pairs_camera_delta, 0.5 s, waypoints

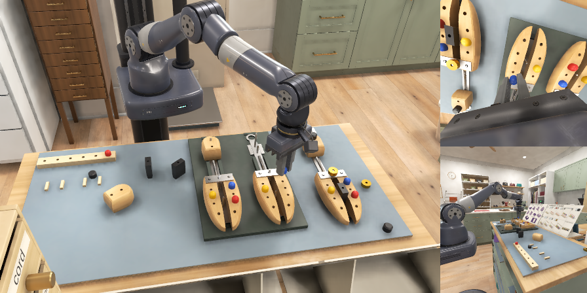R 163 55 962, -1 77 64, -77 40 -49, 16. Base. Camera 766, 1 -77 -64

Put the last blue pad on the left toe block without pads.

position x=+3 y=+13 z=+9 rotation rx=+0.1 ry=+0.2 rz=+0.3 grip=-6 | base forward=+0 left=+0 turn_left=+0.0
